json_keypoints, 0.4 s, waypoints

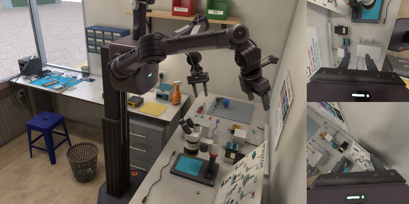R 677 -215 496, 35 31 -88, 68 -74 0, 76. L 395 108 325, 32 -8 -94, -95 -2 -32, 46. Base. Camera 632 -1124 904, -35 82 -46, 91 41 3
{"right": {"points": [635.7, -252.4, 602.5, 644.8, -179.4, 496.2, 709.5, -250.2, 496.4]}, "left": {"points": [356.1, 117.3, 438.6, 363.5, 107.1, 314.8, 425.9, 108.5, 336.0]}, "base": [0.0, 0.0, 0.000]}

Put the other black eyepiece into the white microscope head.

{"right": {"points": [635.7, -252.7, 602.5, 644.1, -179.6, 496.2, 709.5, -249.8, 496.4]}, "left": {"points": [370.9, 173.9, 412.0, 380.6, 158.9, 288.8, 436.8, 188.1, 307.4]}, "base": [0.0, 0.1, 0.000]}
